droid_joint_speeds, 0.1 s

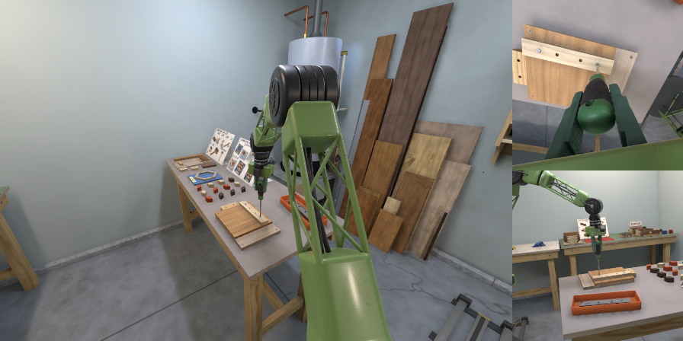R joints 0 32 90 0 58 39, 884 -6 203, 0 0 -100, -64 -77 0, 32. Torso joints 552. Base. Camera 31 178 670, 91 -17 -38, -19 -98 0

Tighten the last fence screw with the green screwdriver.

[0.00, 0.00, 0.01, 0.00, -0.01, 1.52, 0.78, 0.000, 0.000, 0.000, 0.00]
